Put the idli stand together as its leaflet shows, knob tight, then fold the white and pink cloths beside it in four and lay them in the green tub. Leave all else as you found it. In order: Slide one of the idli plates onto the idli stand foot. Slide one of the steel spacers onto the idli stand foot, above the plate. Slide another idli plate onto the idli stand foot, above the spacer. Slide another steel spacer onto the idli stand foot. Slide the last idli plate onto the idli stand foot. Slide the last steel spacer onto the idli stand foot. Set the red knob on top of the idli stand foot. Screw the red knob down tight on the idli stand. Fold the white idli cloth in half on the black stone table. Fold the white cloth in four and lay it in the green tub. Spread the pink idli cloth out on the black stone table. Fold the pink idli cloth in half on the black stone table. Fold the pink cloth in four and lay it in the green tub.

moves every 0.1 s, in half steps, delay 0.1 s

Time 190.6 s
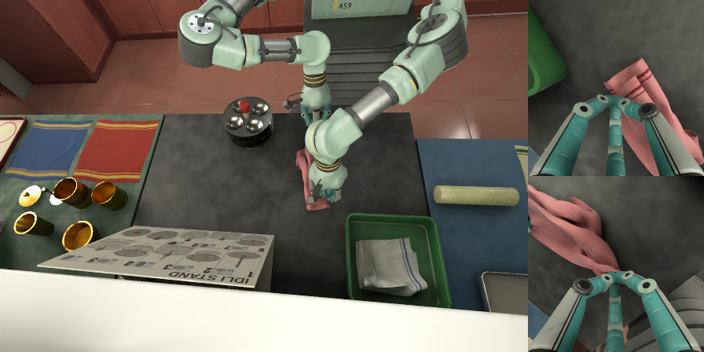C563 R522679378505595470505530595000t500494648i505502647m491504648e455599387 L526684323507599486400508501000t500504648i507495649m494495648e577602369

Lt500489494i485510490m513509491
Lt500480488i474516481m524515482
Lt500474482i468520472m531520473
Lt500475483m530520474
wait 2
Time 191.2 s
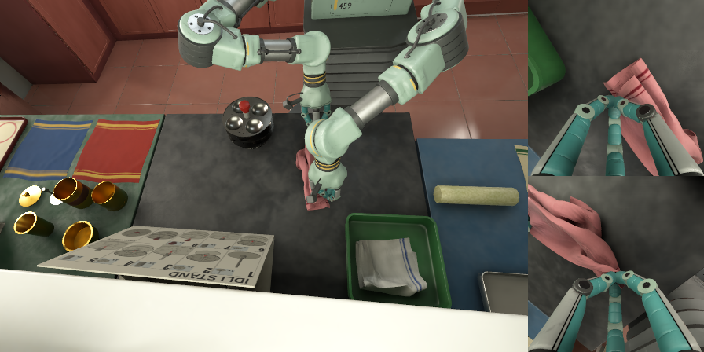C563 R522679378505595470505530595000t500494648i505502647m491504648e455599387 L526684324507599486400508501000t500503648i506495649m495494648e577602369

L504488506
L505472510
L504454512
L504442514t500478486i471518477m527519478
L503444516t500480488i474516480m524517481
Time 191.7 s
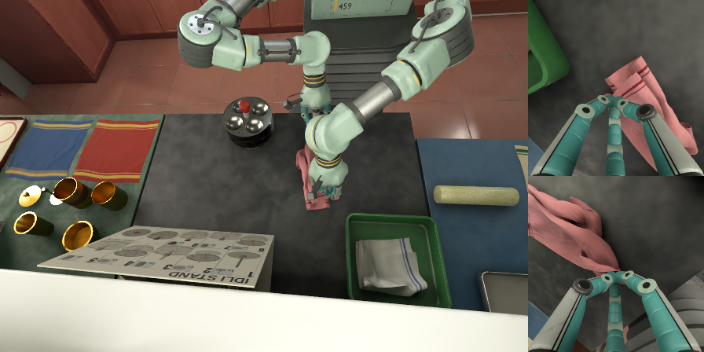C563 R522679378505595470505530595000t500494648i505502647m491504648e455599387 L526680325508599486400508501000t500503648i506495649m495494649e578599369

L502454513t500478486i472518477m527518478
L501470509t500476484i470519474m529520475
Lt500501499i498503497m501504498
hold
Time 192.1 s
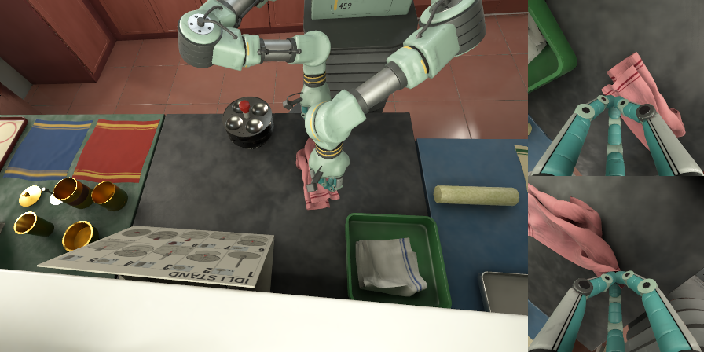C563 R522679378505595470505530595000t500494648i505502647m491504648e455599387 L526673326508599486400508501000t500504648i506495649m495494649e579593369

hold
Lt500494497i491505495m507505495
Lt500492496i489506494m509506494
Lt500496498i494504497m505504497
Lt500496498m505504497
Li494504497
hold
Li494503497
Lt500496498m505503497
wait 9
Lt500497498
hold
hold
Lt500496498i493503496m506504497
hold
Lm506504496
hold
Lt500495497
hold
L504500499499504502500t500497498i495502497m505503497
L504504495498512506500t500507500i503498499m496498499
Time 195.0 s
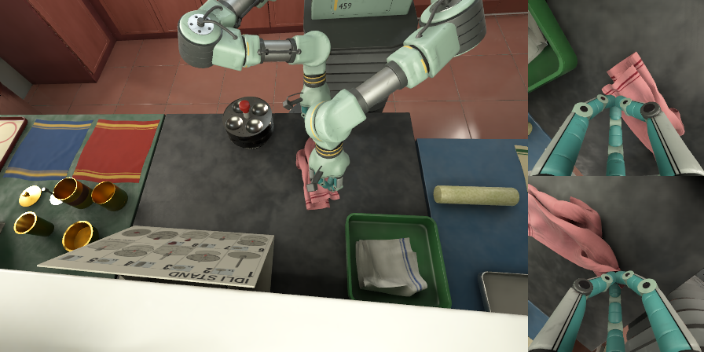C563 R522679378505595470505530595000t500494648i505502647m491504648e455599387 L526673326508599486400508501000t500506647i507496648m494495648e579592369

L505510491497518509500t500518500i513492499m486492500
L504512489496522511500t500520500i517490499m483490500
L504514489496524511500m486492500
L505512487497524509500
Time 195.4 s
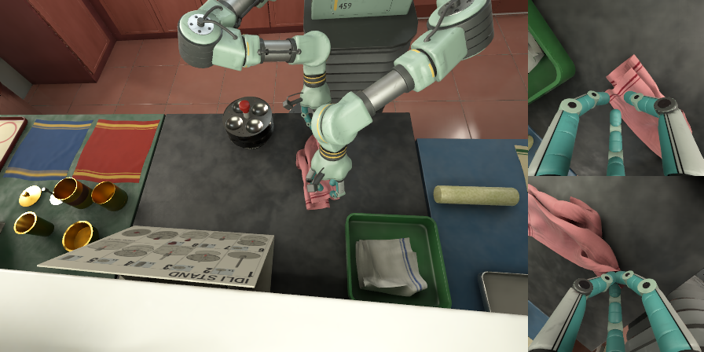C563 R522679378505595470505530595000t500494648i505502647m491504648e455599387 L526675324501599484401503511030t500525647i519488647m481488647e583593368

L504514489497524509500m497499500
L505514487496524511500i501500500m499500500
L504514489496524511500t500499500i500501500m500501500
L505514491496522511500
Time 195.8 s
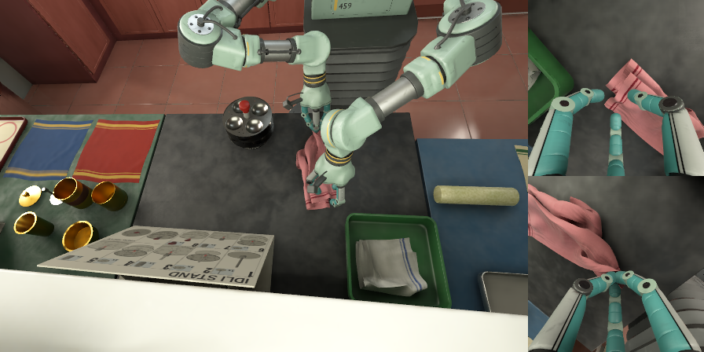C563 R522679378505595470505530595000t500494648i505502647m491504648e455599387 L526678322493598482403498525039t500528647i524486647m476486647e587596366

L505516493497518508500
L504518495
L503518497
L502518501
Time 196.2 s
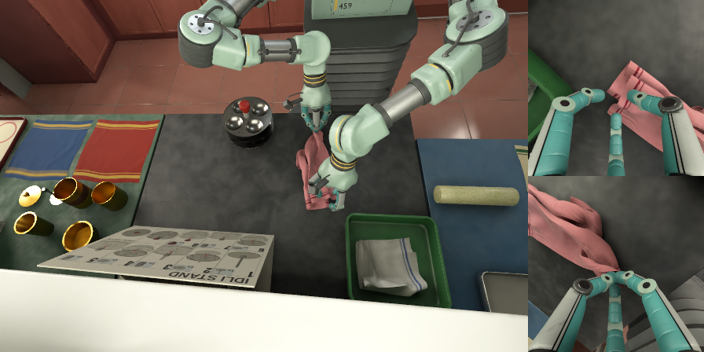C563 R522679378505595470505530595000t500494648i505502647m491504648e455599387 L526681320487598482406494534038t500527647i524487647m476486647e591599365

L506514502
L515508505
L525500507
L533498508
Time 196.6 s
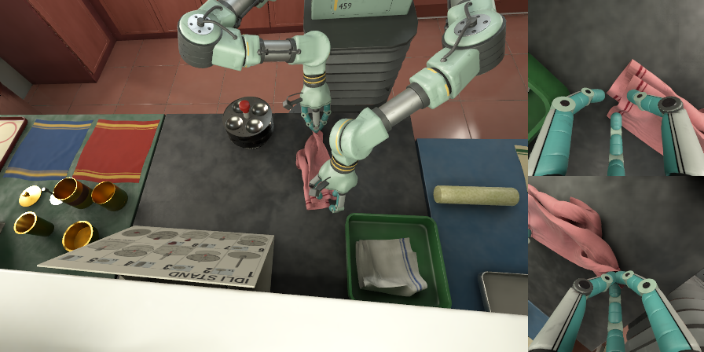C563 R522679378505595470505530595000t500494648i505502647m491504648e455599387 L527683320487598482406494534037t500527647i524487647m478487646e591601364

L535498508
L533498508m499499500
L527498507m498498500
L518498504
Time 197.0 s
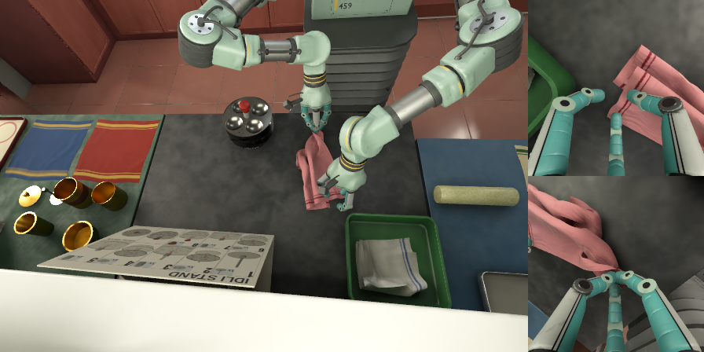C563 R522679378505595470505530595000t500494648i505502647m491504648e455599387 L533683321487598482406494534037t500527647i524487647m478487646e597599363

L509498503m498498501
hold
hold
L501500503501500492500
L499502502502500484500
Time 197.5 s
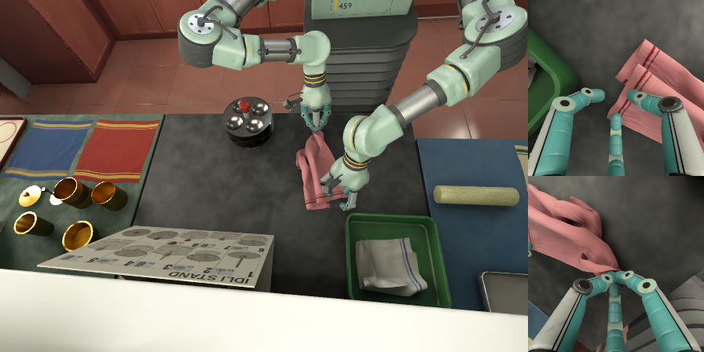C563 R522679378505595470505530595000t500494648i505502647m491504648e455599387 L534683321487598482406494534038t500527647i524487647m477486646e599599363

L496504501502500475500
L496504501504500476500
L497502501502500484500m497499502
L501500503501500492500
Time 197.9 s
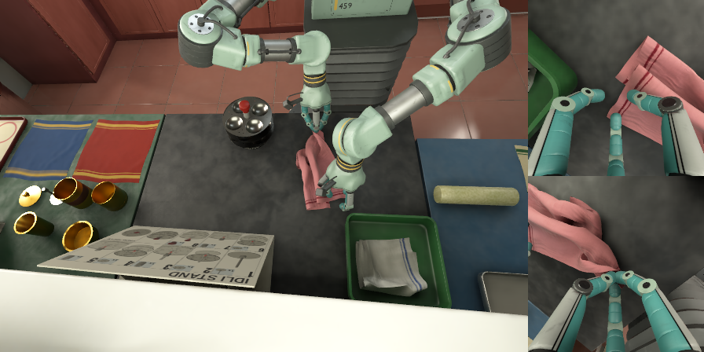C563 R522679378505595470505530595000t500494648i505502647m491504648e455599387 L534684321499599484406504534038t500527647i524487647m477486646e591599365

L503500503
hold
hold
Lt500496500i496502500m503502500
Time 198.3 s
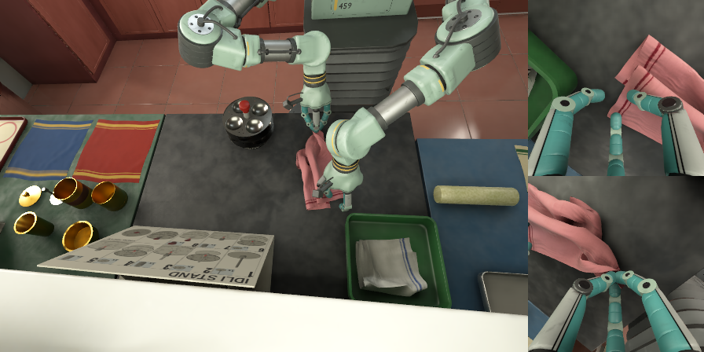C563 R522679378505595470505530595000t500494648i505502647m491504648e455599387 L534684321502599484406508534037t500527647i524487647m477487647e588599365

L501502504t500495500m505503500
L502502507t500495500i495502500
L499502508t500495500i495502500m505503500
Lt500496500i496503500m504503500
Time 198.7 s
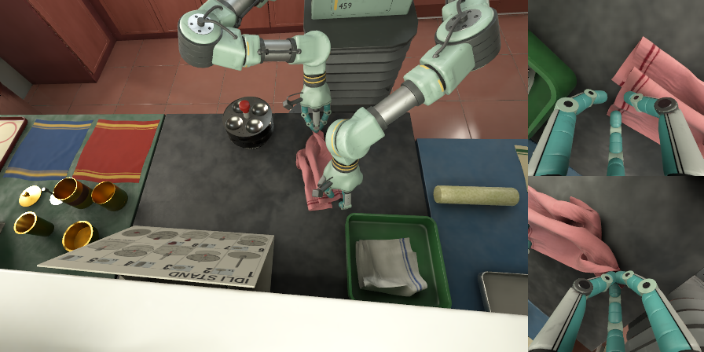C563 R522679378505595470505530595000t500494648i505502647m491504648e455599387 L534684322502599484406508534027t500521646i519489647m482489647e588599365

L502500507t500496500i496503500m504503500
L502500507t500496500i495503500m504503500
L502500507t500496501i495503500m504503500
L502500507t500496501i495503500m504503500
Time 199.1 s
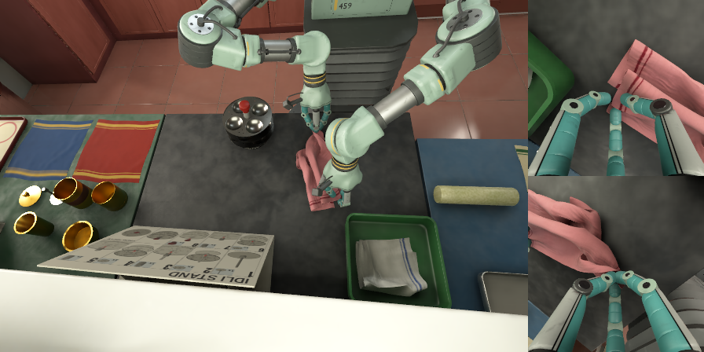C563 R522679378505595470505530595000t500494648i505502647m491504648e455599387 L533684322502599484406508534015t500515646i514492647m487492647e588599365

L502500507t500496500i495503500m504503500
L502502507t500495500i495503500m504503500
L502502507t500496500i495503500m504503500
Lt500496500i495503499m504503500
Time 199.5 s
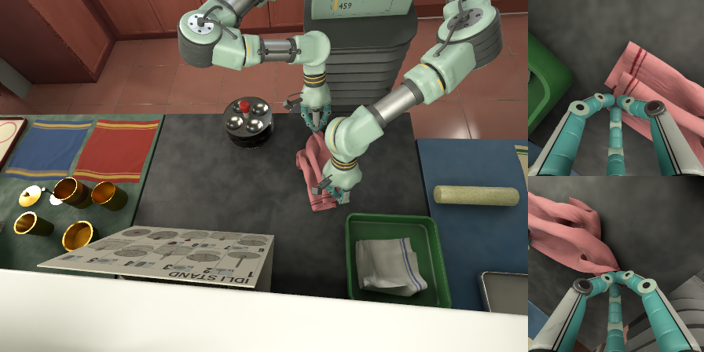C563 R522679378505595470505530595000t500494648i505502647m491504648e455599387 L533684323502599484406508534004t500509646i509495647m491494647e588598365

Lt500495500i493504499m505504500
Lt500494499i492504498m501501499
Lt500494497i490505495m508506496
Lt500485491i479512485m519512487
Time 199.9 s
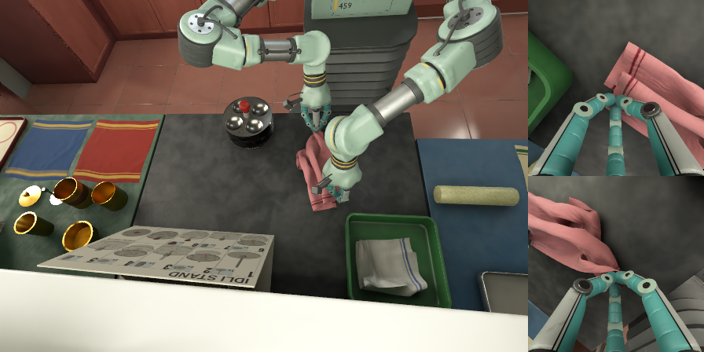C563 R522679378505595470505530595000t500494648i505502647m491504648e455599387 L533684323502599484406508534002t500508648i509495650m492494648e588598365

Lt500478486i471517476m528517479
Lt500477485i470516475m530519476
Li472513478
L501500503
L502488505
L501472509
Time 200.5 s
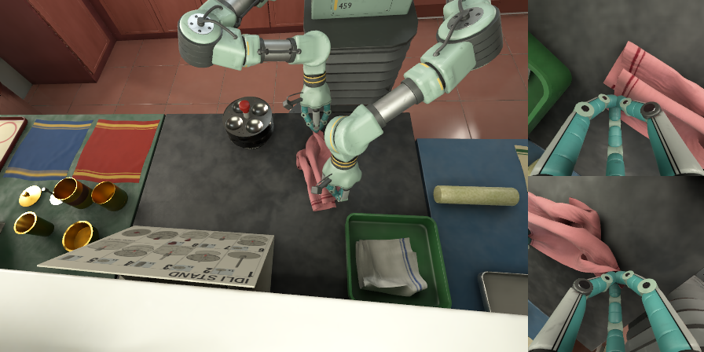C563 R522679378505595470505530595000t500494648i505502647m491504648e455599387 L533684324502599484406508534000t500507647i506499647m493494648e588598365

L500454513
L499442515t500483490i478511484m523515483
L500444513t500488494i485506491m516511490
L500454511
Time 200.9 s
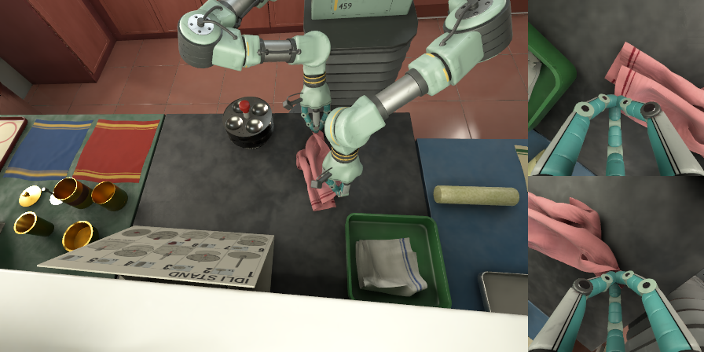C563 R522679378505595470505530595000t500494648i505502647m491504648e455599387 L533677325502599484406508534000t500507647i506499647m493493648e590594366

L501472509t500488494
L502484505
hold
hold
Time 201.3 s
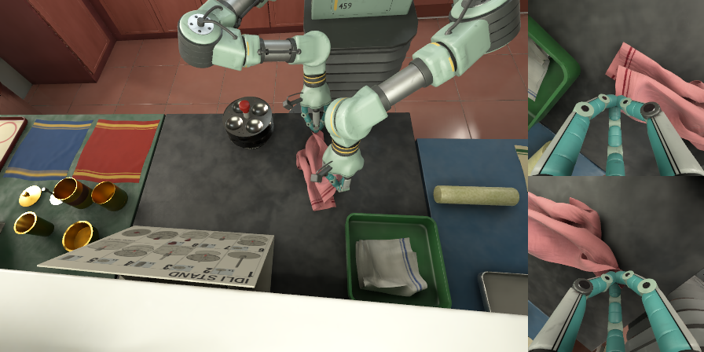C563 R522679378505595470505530595000t500494648i505502647m491504648e455599387 L533673326502599484406508534000t500507647i506499647m493493648e590589366

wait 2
R501476503 L505476504
R501454503 L513454507502498501500
R500430506500496500500 L533428516506484502500
R499420510500490500500 L555418526511468506500
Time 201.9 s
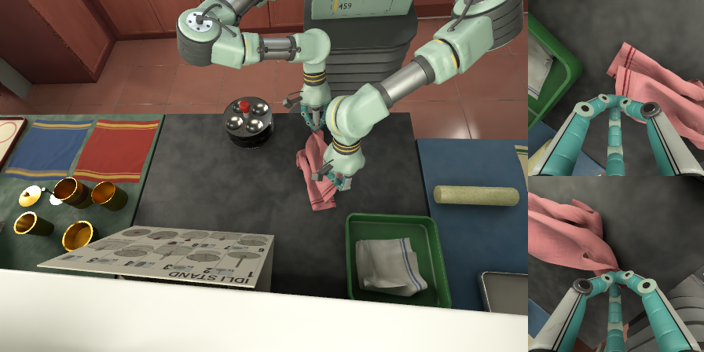C563 R522676378505595470505530595000t500494648i505502647m491504648e454597387 L533670326502599484406507534000t500507647i506499647m493493648e591587366

R496414511502476501500 L572414536514454509500
R495410509506460502500e461430546 L583414542518448510500
R495408507506450502500e458428553 L586414550518446509500t500487493i483508490m517512489
R494406504508444503500 L587414554518444509500t500485491i481509487m520514486
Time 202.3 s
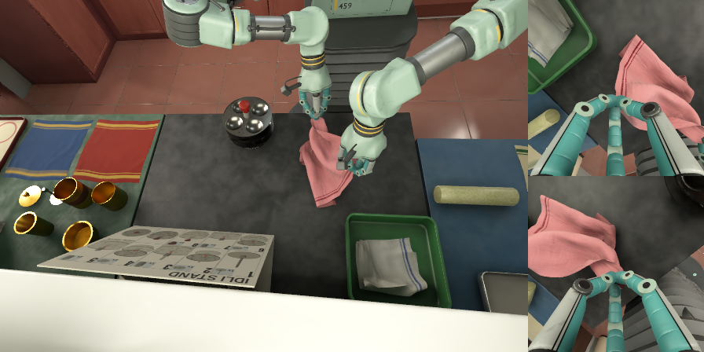C563 R521662380508595471494529595000t500494648i505502647m491504648e450586392 L543656331501600491401502513000t500507647i506499647m493493648e604577367

R496408505506444502500 L584416561518444509500t500483490i478511485m522515484
R499408504508444501500 L580418566518444509500t500481488i476512482m524517481
R502410505508444501500 L577422571518446509500t500479487i473513480m526518479
R502414505508444501500 L572424578519448507500t500477485i471514477m529519476
